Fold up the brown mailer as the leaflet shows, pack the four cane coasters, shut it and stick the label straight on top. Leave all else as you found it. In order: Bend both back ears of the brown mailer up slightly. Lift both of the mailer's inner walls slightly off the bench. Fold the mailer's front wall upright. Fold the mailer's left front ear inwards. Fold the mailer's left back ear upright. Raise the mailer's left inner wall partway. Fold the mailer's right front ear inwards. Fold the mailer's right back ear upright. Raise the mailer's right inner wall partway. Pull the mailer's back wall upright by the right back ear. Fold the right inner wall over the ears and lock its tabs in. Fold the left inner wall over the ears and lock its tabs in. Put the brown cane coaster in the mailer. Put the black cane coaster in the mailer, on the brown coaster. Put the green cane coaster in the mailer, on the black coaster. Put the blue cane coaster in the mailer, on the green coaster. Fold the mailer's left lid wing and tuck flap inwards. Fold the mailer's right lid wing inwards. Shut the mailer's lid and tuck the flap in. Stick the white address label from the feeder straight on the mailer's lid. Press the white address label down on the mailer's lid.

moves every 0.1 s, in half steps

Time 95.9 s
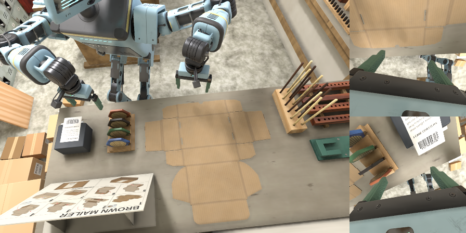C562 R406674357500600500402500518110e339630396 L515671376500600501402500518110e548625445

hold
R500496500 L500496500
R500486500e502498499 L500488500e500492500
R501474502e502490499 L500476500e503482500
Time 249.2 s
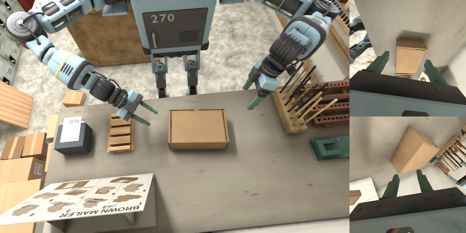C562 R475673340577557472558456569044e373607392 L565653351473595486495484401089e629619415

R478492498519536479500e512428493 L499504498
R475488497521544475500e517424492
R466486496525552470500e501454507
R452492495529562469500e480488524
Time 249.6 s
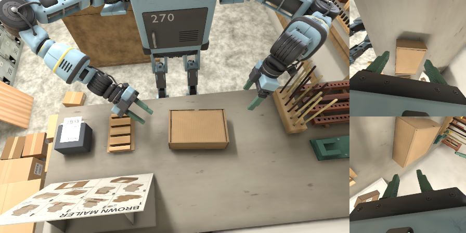C562 R469670340576549457565436541044e375595392 L565654351473595486495484401089e629619415

R449488495526560469500e466512535
R452490498526556469500e461528541
R452490498528556467500e461538547
R448486499528556467500e460538553
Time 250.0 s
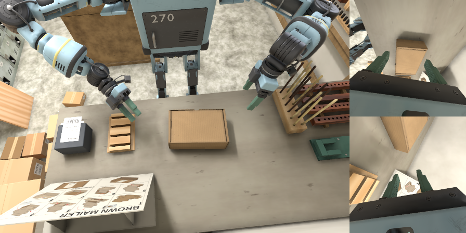C562 R458667339562544435556417498044e366599401 L564654351473595486495484401089e629619415

R440492502526556469500e463540556
R431492507526556469500e463540563
R421490510526556469500e462536574
R403498517527552470500e464526589
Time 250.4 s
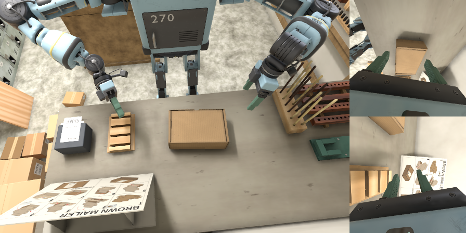C562 R443665340542546422527412462044e358607415 L564654351473595486495484401089e629619415

R387496522523546474500
R377500530515530483500
R376508534507512492500
R375508536502502496500
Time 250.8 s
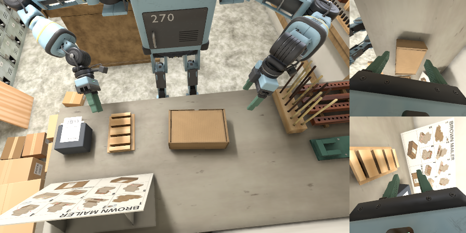C562 R418665346530551420504415447044e351610442 L564654351473595486495484401089e629619415

R378508537
R393506533500498500500
R410504526
R420510521498498501500
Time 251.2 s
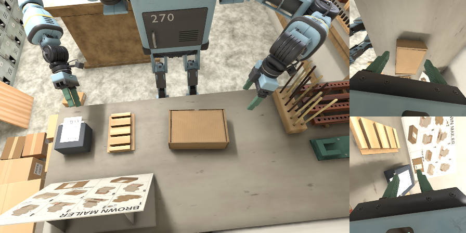C562 R394667353531551420504415447044e351604461 L564654351473595486495484401089e629619415

R431538517498498501500
R446564513
R469550507
hold
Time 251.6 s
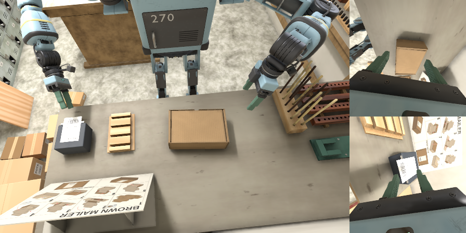C562 R383676355532551420505415448044e351605462 L564654351473595486495484401089e629619415

hold
hold
hold
R500502500
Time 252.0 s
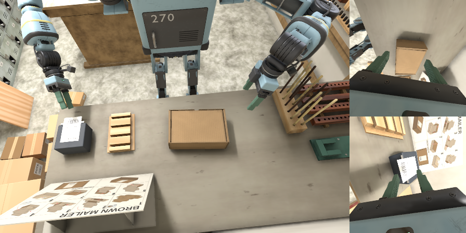C562 R383676355532551420505415448044e351605462 L565654351473595486495484401089e629619415

L499500498
L497502500
hold
hold
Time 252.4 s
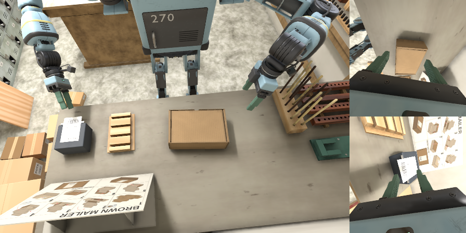C562 R383676355532551420505415448044e351605462 L564654351473595486495484401089e628619415

hold
R505518483
R508538465
R510538458
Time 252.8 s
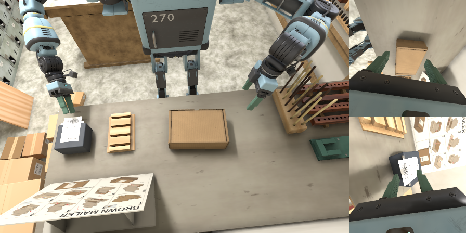C562 R384682351532551420505415448044e351610459 L564654351473595486495484401089e628619415

R512530464
R510518477
R505506491
hold
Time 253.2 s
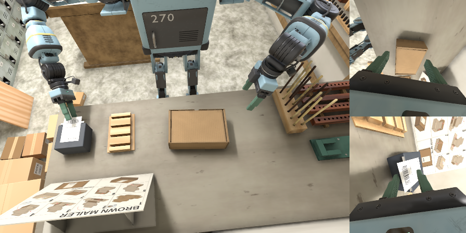C562 R386684347532551420505415448044e351615454 L564654351473595486495484401089e628619415

R501500502500500500460
R498500501500500500460
R500500500500500500460
R500500500500500500471
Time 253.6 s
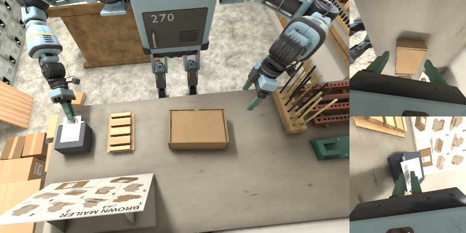C562 R385685347531551420505415448007e351615454 L564654351473595486495484401089e628619415

hold
hold
hold
hold
hold
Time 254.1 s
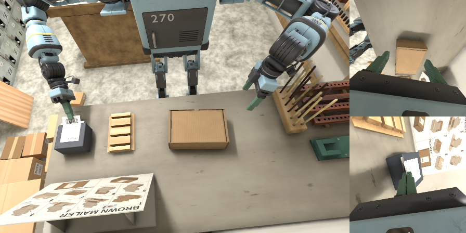C562 R386684346532550419505414449000e351616454 L564654351473595486495484401089e628619415

R501486507
R502466509 L500498500
R506454511
R526448500
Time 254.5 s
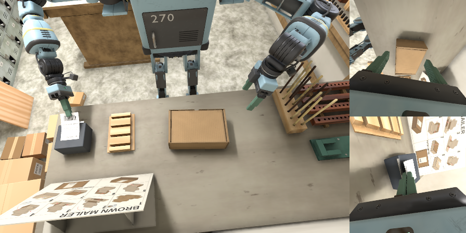C562 R386678348531551420505415448000e351610456 L564654351473595486495484401089e628619415

R552444489
R584454476502500499500
R605470467502502499500
R614478460500504500500
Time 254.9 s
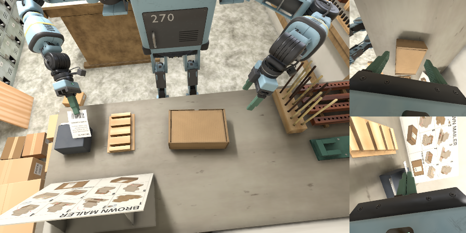C562 R402668344531552420504415447000e350610450 L564654351473595486495484401089e628619415

R621478456
R627480457500502500500
R628482458500504500500e535488359
R628482464e549496363
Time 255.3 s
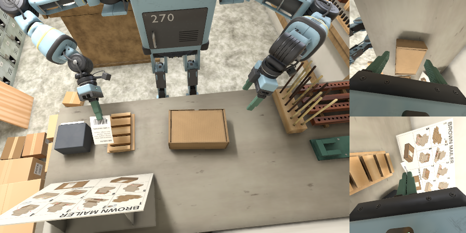C562 R429664334529551419504415448000e355607422 L564654351473595486495484401089e628619415

R629486475502504499500e564498366
R630488485e576498372
R628492497500502500500e588502383
R627496508500502500500e598508392
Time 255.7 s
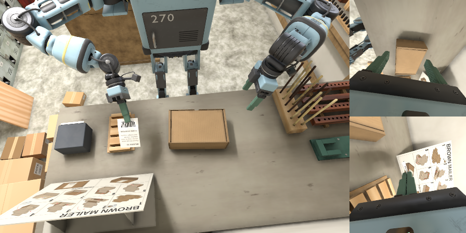C562 R458661331527551419502415447000e372607394 L564654351473595486495484401089e628619415

R623496519500504500500e605512405
R622502527e615518413
R622502527500502500500e622518425
R622502530500502500500e629520437
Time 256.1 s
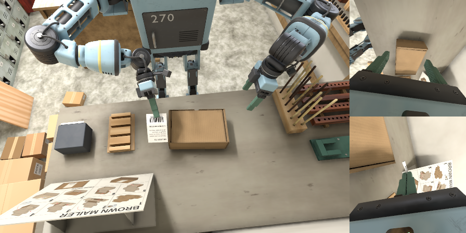C562 R484661336525551418501415447000e396611376 L564654351473595486495484401089e628619415

R623500532500502500500e632522450
R622504533500502500500e635524463
R622504533500502500500e636522475
R591500524500502500500
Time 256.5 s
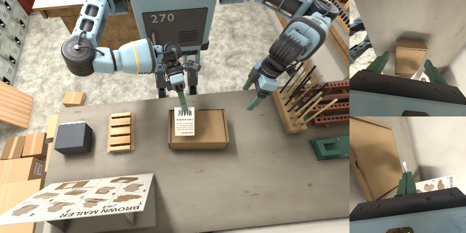C562 R510661344524551417500415447000e425615367 L564654351473595486495484401089e628619415

R540500511
hold
hold
hold
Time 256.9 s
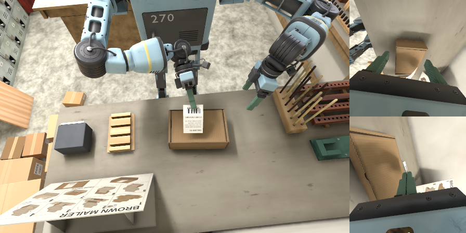C562 R515661345523551417499415447000e431616367 L564654351473595486495484401089e628619415

hold
R503524497500498500500
R503548497500496500500
R502556506
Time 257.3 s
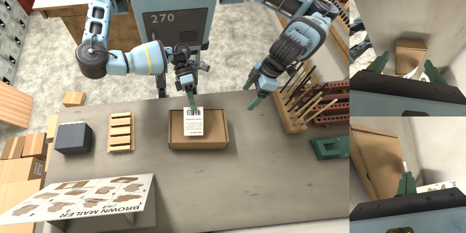C562 R516666345525551418500415447000e431619368 L564654351473595486495484401089e628619415

R500550516
R501546520e511524507
R501544517
R500540513
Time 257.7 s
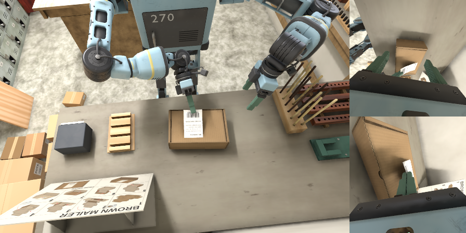C562 R516676348525551418500415448000e433625369 L564654351473595486495484401089e628619415

R499536511500500500513
R499520506
hold
hold
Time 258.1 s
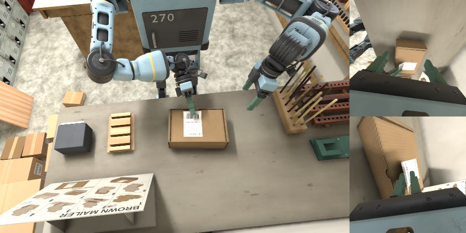C562 R516681350525551417500415448013e433629370 L564654351473595486495484401089e628619415

hold
hold
R498498501
R498492510
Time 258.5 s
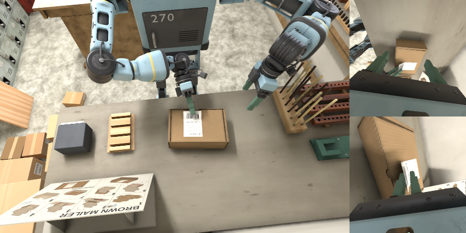C562 R516681350525551418500415448013e433629370 L564654351473595486495484401089e628619415

R495488519
R493486526
R493488523503500500500
R503496497514500502500
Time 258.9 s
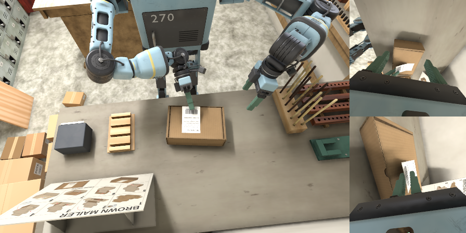C562 R515678355525551418501415447013e433628370 L564654351473595486495484401089e628619415

R512504467526500500500e489478493
R516506453533500499500
R517508458531500500500
R511518476518500501500
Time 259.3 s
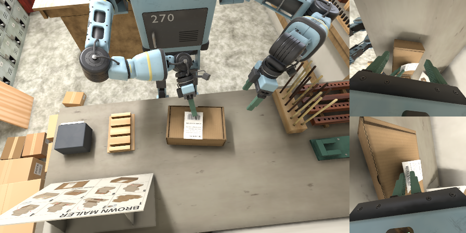C562 R518680347524568431501428430013e431624369 L564654351473595486495484401089e628619415

R503528495
R500512500
R499488493
R499484473
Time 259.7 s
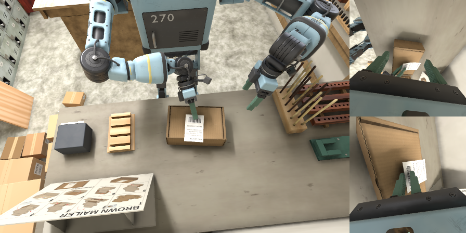C562 R518682345524569432501430429013e431625369 L564654351473595486495484401089e628619415

R499492457
R501508466
R500520487
R499508498
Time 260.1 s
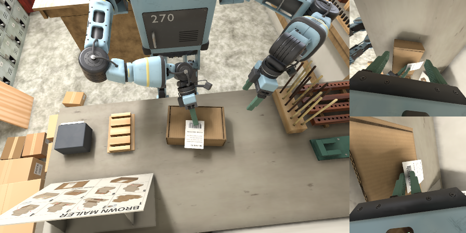C562 R518683339524570432501430428013e430625369 L564654351473595486495484401089e628619415

R501488494e499486498
R500484472e499482496
R501490453e497486497
R500512464502500499500e500502500
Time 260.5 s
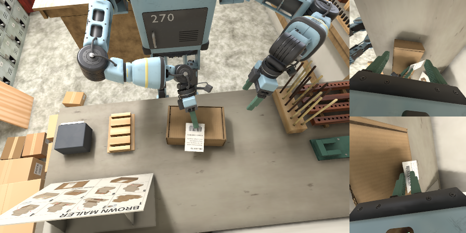C562 R518681334524570432501430428013e430623368 L564654351473595486495484401089e628619415

R500518487
R500508500
R499488496
R500486474
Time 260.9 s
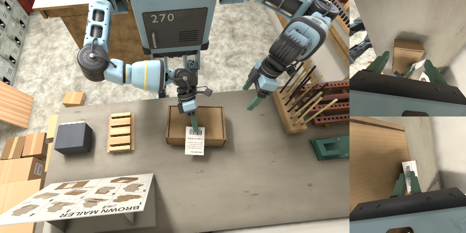C562 R518682332525570433501430428013e430623368 L564654351473595486495484401089e628619415

R500492456
R501508466
R500518487
R500508500
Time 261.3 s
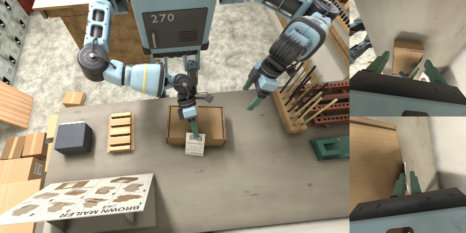C562 R518683325525570433501430428013e430623368 L564654351473595486495484401089e628619415

R500490500
R500490500
R499494498
hold
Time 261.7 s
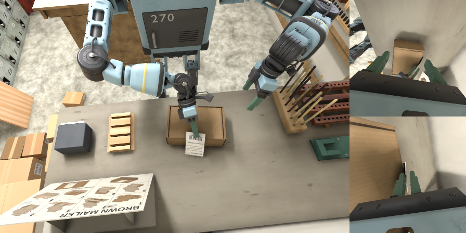C562 R518681325525570433501430428013e430623368 L564654351473595486495484401089e628619415

hold
R492470512500500500540
R479444528500500500540e473462496
R456440541500500500540
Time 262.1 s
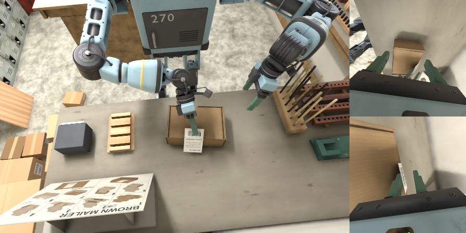C562 R516675328525570433501430428036e427619368 L564654351473595486495484401089e628619415

R434450548500500500534
R423456552
R422454553
R423456554
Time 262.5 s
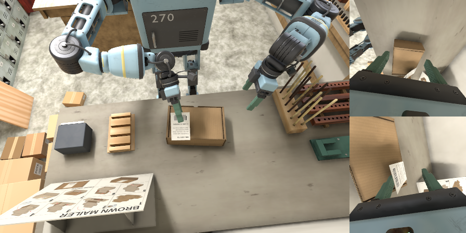C562 R501665339525569433501430428070e411613370 L564654351473595486495484401089e628619415

R428458551e431468522
R454474532
hold
hold
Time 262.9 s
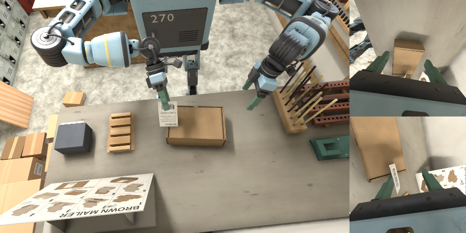C562 R491659346525569433501430428070e401608373 L564654351473595486495484401089e628619415

hold
hold
hold
hold
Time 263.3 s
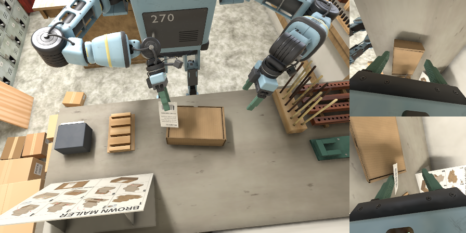C562 R491659345525570433501430428070e401608373 L564654351473595486495484401089e628619415

hold
hold
hold
hold
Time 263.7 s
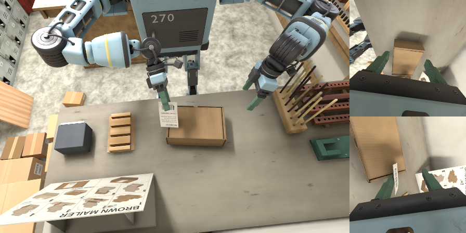C562 R491659345525570433501430428070e401608373 L564654351473595486495484401089e628619415

hold
hold
R500500500500500500460
R500500500500500500460
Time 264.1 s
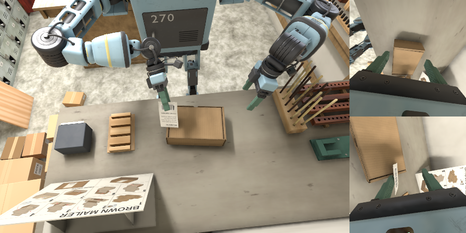C562 R491659345525570433501430428066e401608373 L564654351473595486495484401089e628619415

R500500500500500500460
R500500500500500500460
R500500500500500500463
hold
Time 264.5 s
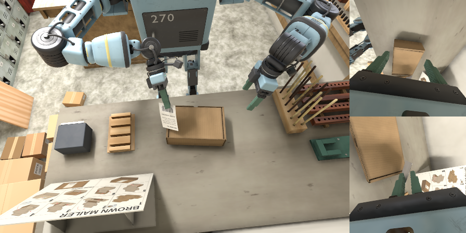C562 R491659345525570433501430428008e401608373 L564654351473595486495484401089e628619415

hold
hold
R516500500496502501500 L484508493503500500460
R545504505486502501500 L457524478507500499460
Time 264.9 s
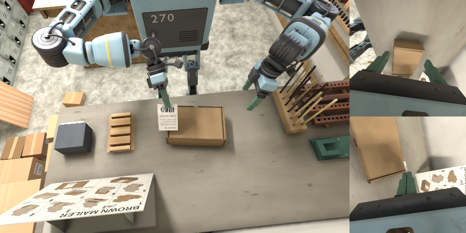C562 R492659345524569432500429429000e403609372 L563654351473595487495485401084e627620414

R567508507480504501500 L437536466510498500460
R573508508479504499500 L431538463510498500460
R573504508477504500500e596518482 L430538464509498498462
R572506509478504502500e598516488 L430536467509498498500
